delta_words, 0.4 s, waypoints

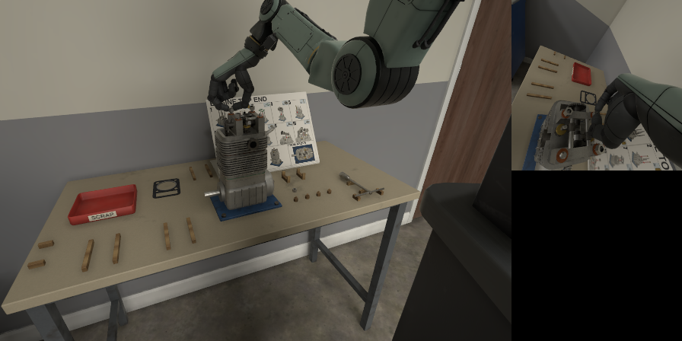R -71 176 725, 0 100 1, -99 0 11, 0, tips 22 42 128, 25 69 131, 8 53 76, -14 51 68. Base. Camera 1218, -1 45 90, 100 1 0

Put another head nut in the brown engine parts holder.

R up 9 near 1 ccw 6 close 1t501503499i501495498m500500500r500500500 B500500500
